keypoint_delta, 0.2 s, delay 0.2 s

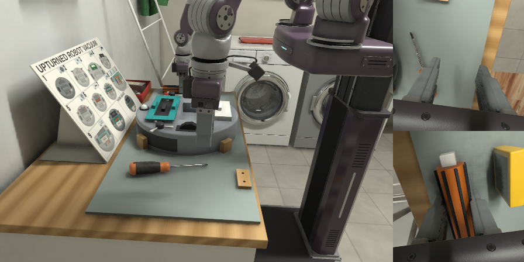R -51 405 1195, 0 100 0, 0 0 -100, 34. L 26 265 505, -1 100 0, -14 0 -99, 52. Base. Camera 436, 1 46 89, 100 -3 0

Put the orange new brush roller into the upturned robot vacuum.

R500459498500500491500500510 L500500500500500500500500500 B500500500
